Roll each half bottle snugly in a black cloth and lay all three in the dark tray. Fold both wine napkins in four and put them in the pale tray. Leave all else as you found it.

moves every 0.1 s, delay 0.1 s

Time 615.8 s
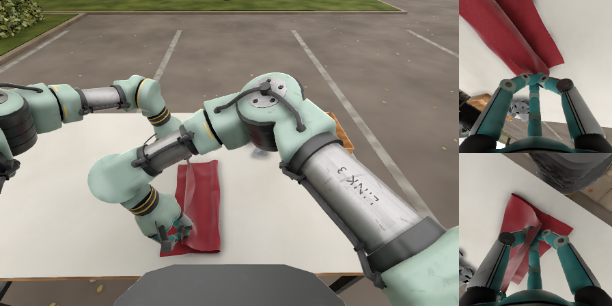C545 R472629310533594500406533500000t500493648i500508647m492501649e517546317 L466627375534594500406534500000t500508648i504498645m495494649e409551318 E500545

R496510499500500498500e492517497 L495514498
R497511499500500498500e494519498 L496514498500500498500
R498511499e495519498 L497514498501500498500e501509501
R499510499500500498500e496518498 L498513498e500512499
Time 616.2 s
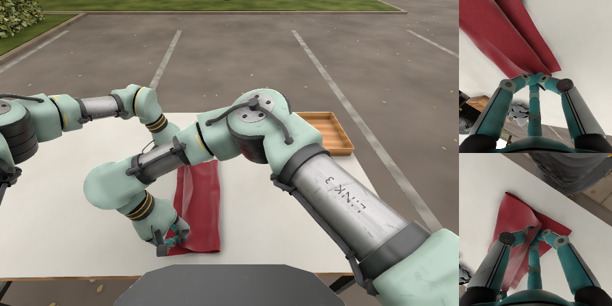C545 R470633310536593500407536500000t500493648i500508647m492501649e514552316 L464632375536593500407536500000t500508648i504498645m495494649e408555318 E500545

R499508498e496517498 L498511498500500499500e501511499
R499505498e497515498 L499508498500500499500
R500504498e501514500 L499506498
R501501499501500500500e501510500
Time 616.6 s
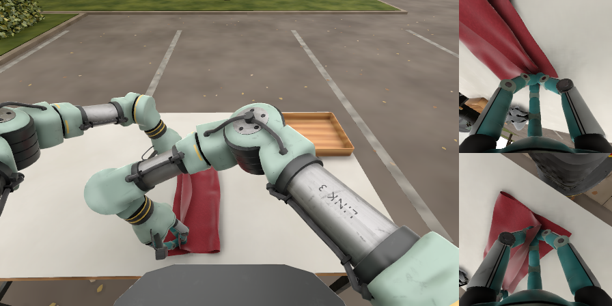C545 R469637310537593500407537500000t500493648i500508647m492501649e514557316 L463637375538593500407538500000t500508648i504498645m495494649e407558317 E500545

hold
hold
R501499499 L501499499
hold
